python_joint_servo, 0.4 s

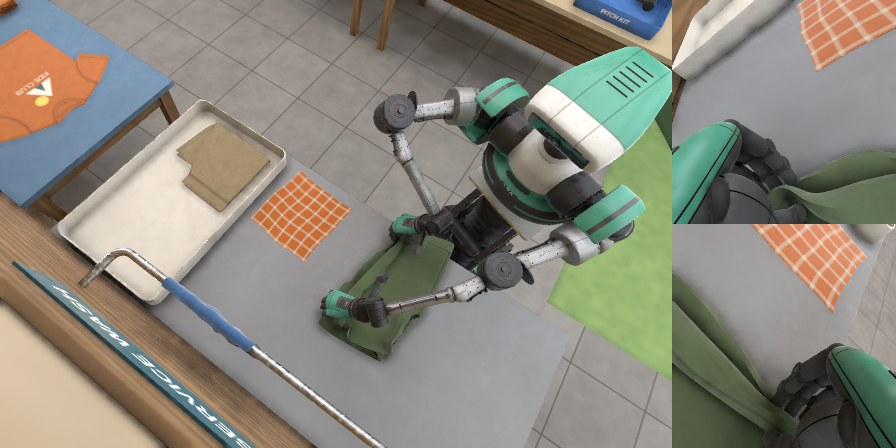R joints 104 27 -121 120 -108 87 -19, 368 -94 36, -8 16 -98, 42 -89 -18, 18, tips 14 29 125, 21 63 125, 4 63 125, -13 63 121, -28 65 109. L joints 82 -6 -88 16 111 -49 -48, 671 -27 41, 0 -1 -100, -54 84 -1, 17, tips 16 -30 124, 21 -62 125, 4 -62 125, -12 -62 121, -28 -64 110. Torso joints 259. Base. Camera 874 143 1234, -27 -31 -91, -83 55 6
right.servo_j([1.824, 0.464, -2.121, 2.097, -1.878, 1.525, -0.338])
right.gripper.move(0.018)
right.move_thumb(0.014, 0.029, 0.125)
right.move_index(0.021, 0.063, 0.125)
right.move_middle(0.004, 0.063, 0.125)
right.move_ring(-0.013, 0.063, 0.121)
right.move_little(-0.028, 0.065, 0.109)
left.servo_j([1.434, -0.097, -1.528, 0.277, 1.930, -0.863, -0.844])
left.gripper.move(0.017)
left.move_thumb(0.016, -0.030, 0.124)
left.move_index(0.021, -0.062, 0.125)
left.move_middle(0.004, -0.062, 0.125)
left.move_ring(-0.012, -0.062, 0.121)
left.move_little(-0.028, -0.064, 0.110)
torso.move(0.259)
base.move(0.000, 0.000, 0.000)

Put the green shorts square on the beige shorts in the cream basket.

right.servo_j([1.833, 0.477, -2.121, 2.103, -1.876, 1.525, -0.349])
right.gripper.move(0.027)
right.move_thumb(0.015, 0.027, 0.125)
right.move_index(0.021, 0.067, 0.125)
right.move_middle(0.004, 0.067, 0.125)
right.move_ring(-0.013, 0.067, 0.121)
right.move_little(-0.028, 0.070, 0.109)
left.servo_j([1.441, -0.145, -1.523, 0.193, 1.951, -0.880, -0.885])
left.gripper.move(0.027)
left.move_thumb(0.015, -0.026, 0.124)
left.move_index(0.021, -0.067, 0.125)
left.move_middle(0.004, -0.067, 0.125)
left.move_ring(-0.012, -0.068, 0.121)
left.move_little(-0.028, -0.070, 0.110)
